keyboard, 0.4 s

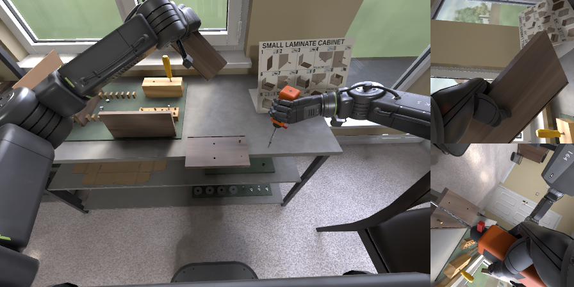R 176 358 409, -59 33 74, -76 9 -64, 25, tips 13 11 105, 17 55 106, 4 43 100, -11 41 96, -23 48 90. L -88 226 565, -35 66 67, -67 32 -67, 9, tips 15 -30 104, 18 -52 106, 2 -52 105, -10 -53 102, -24 -54 92. Base. Head -2 52. Camera 1344, 0 79 61, 100 0 0

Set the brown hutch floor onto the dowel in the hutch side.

R> x15 L> x9 B -85 -47 0.0
